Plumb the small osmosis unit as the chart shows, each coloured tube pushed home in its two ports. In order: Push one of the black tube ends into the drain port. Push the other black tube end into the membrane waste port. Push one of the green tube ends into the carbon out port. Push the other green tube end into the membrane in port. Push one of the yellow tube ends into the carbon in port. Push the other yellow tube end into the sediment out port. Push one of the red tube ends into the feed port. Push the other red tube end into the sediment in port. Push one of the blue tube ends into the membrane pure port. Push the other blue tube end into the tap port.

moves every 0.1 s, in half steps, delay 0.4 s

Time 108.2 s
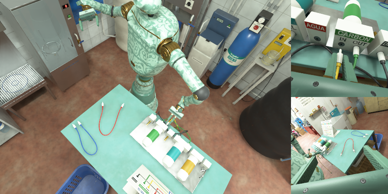C558 R417686503524530408406529485110e447710595 L569787369446558439425500566014e598687378

hold
hold
hold
hold
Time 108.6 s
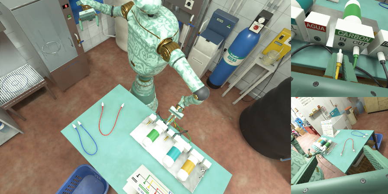C558 R417686503524530408406529485110e447710595 L569787369446558439425500566014e598687378

hold
hold
hold
hold
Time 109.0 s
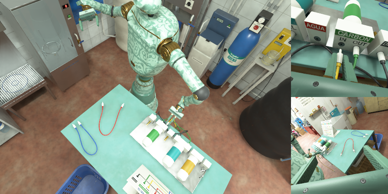C558 R417686503524530408406529485110e447710595 L569787369446558439425500566014e598687378

hold
hold
hold
hold
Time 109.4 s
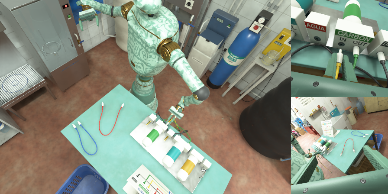C558 R417686503524530408406529485110e447710595 L569787369446558439425500566014e598687378

hold
hold
hold
hold
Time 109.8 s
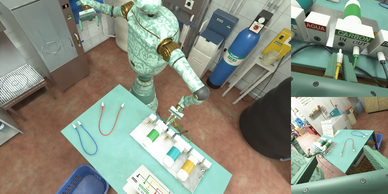C558 R417686503524530408406529485110e447710595 L569787369446558439425500566014e598687378

hold
hold
hold
hold
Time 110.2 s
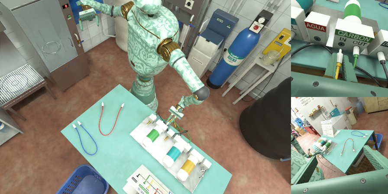C558 R417686503524530408406529485110e447710595 L569787369446558439425500566014e598687378

hold
hold
hold
hold
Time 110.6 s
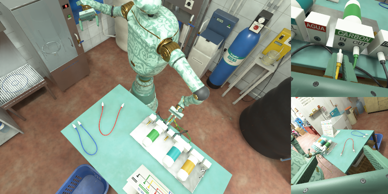C558 R417686503524530408406529485110e447710595 L569787369446558439425500566014e598687378

hold
hold
hold
hold
